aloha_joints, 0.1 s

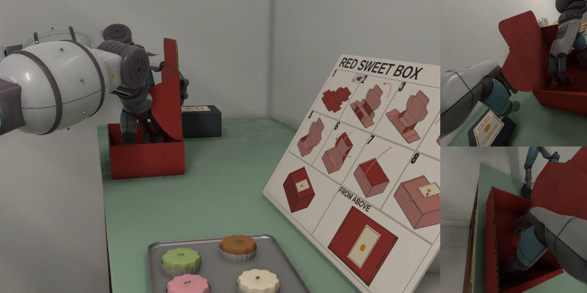R joints 50 10 -47 79 43 -63 -17, 707 135 23, 1 0 -100, 51 86 1, 80, tips 20 7 153, 30 107 155, 5 107 154. L joints 41 31 -5 73 80 -62 -59, 804 345 113, 28 -30 -91, -63 65 -41, 22, tips 21 -37 153, 30 -79 154, 5 -80 154. Torso joints 539. Base. Camera 616 -917 318, 25 94 -25, 97 -25 0
[0.707, 0.537, -0.095, 1.279, 1.399, -1.082, -1.023, 0.18, 0.021, -0.037, 0.153, 0.030, -0.079, 0.154, 0.005, -0.080, 0.154, 0.880, 0.169, -0.829, 1.380, 0.751, -1.097, -0.300, 0.67, 0.020, 0.007, 0.153, 0.030, 0.107, 0.155, 0.005, 0.107, 0.154, 0.539, 0.000, 0.000, 0.000]

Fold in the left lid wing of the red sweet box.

[0.719, 0.536, -0.096, 1.273, 1.400, -1.084, -1.025, 0.18, 0.021, -0.037, 0.153, 0.030, -0.079, 0.155, 0.005, -0.080, 0.154, 0.879, 0.166, -0.834, 1.361, 0.746, -1.090, -0.307, 0.68, 0.022, 0.008, 0.153, 0.030, 0.109, 0.155, 0.006, 0.109, 0.155, 0.537, 0.000, 0.000, 0.000]
